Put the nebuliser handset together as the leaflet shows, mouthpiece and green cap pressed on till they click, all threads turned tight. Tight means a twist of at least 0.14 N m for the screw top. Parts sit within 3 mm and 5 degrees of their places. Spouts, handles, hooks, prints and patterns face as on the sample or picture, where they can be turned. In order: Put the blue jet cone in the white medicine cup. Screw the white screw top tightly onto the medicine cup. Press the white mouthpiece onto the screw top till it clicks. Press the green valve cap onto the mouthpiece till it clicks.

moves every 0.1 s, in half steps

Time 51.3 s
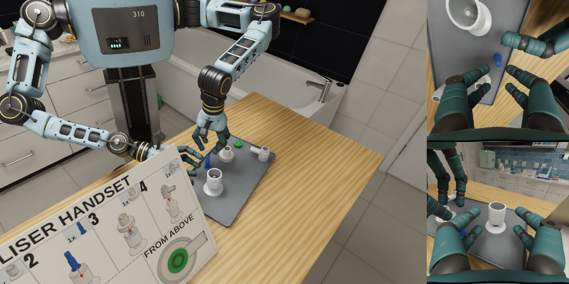C543 R493643375596517479480491402056t519464631i519536631m481536631r481464631e367620404 L504641398500600500404500529025t519521631i519479631m481479631r481522631e541567463

R528534506522520500500
R515520505
R507512503 L498500501
hold
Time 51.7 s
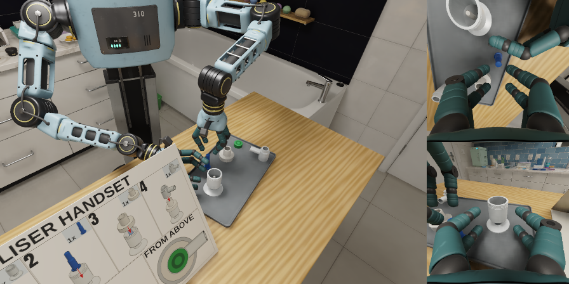C543 R497649375594519472471500404056t519464631i519536631m481536631r481464631e371625409 L504641398500600500404500529025t519521631i519479631m481479631r481522631e541567463

R501502502
hold
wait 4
R497498502
L498496504
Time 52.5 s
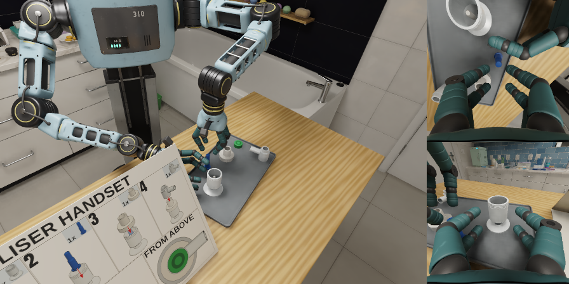C543 R497649376594519472471500404056t519464631i519536631m481536631r481464631e372626409 L505641398500600500404500529025t519521631i519479631m481479631r481522631e541567463

hold
hold
hold
R509504499 L497508502
R521512496 L495518503
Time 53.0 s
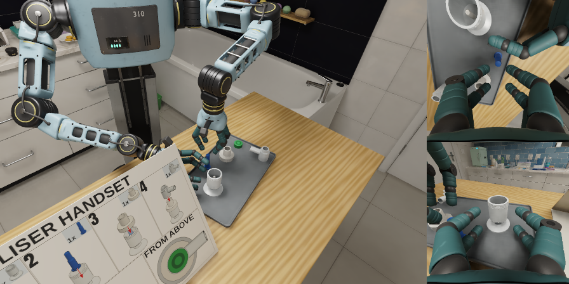C543 R497649376594519472471500404056t519464631i519536631m481536631r481464631e372626409 L504641399500600500404500529025t519521631i519479631m481479631r481522631e541567463

R534518490 L496526505
R543518489 L498528504e496504493
R538514489500502500500 L499524503e497502495
R529508493 L498518501e497502495
